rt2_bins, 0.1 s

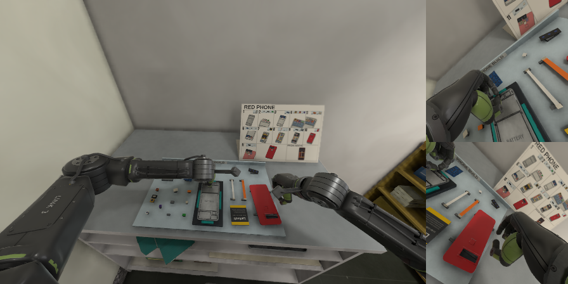R 425 -215 71, 1 1 -100, 99 14 1, 5, tips 17 33 106, 18 61 108, 6 44 75, -10 40 66, -21 39 60. L 495 44 38, 0 0 -100, -100 -4 0, 0, tips 17 -35 106, 19 -54 108, 6 -44 68, -10 -41 61, -21 -40 55. Base. Camera 109 5 557, 79 6 -61, 7 -100 0

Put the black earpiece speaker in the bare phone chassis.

0 128 128 128 128 128 128 242 128 128 128 128 128 128 128 128 128 128 128 128 128 128 128 129 128 126 128 128 128 255 128 128 128 128 128 128 128 128 128 128 128 128 128 128 128 128 128 128
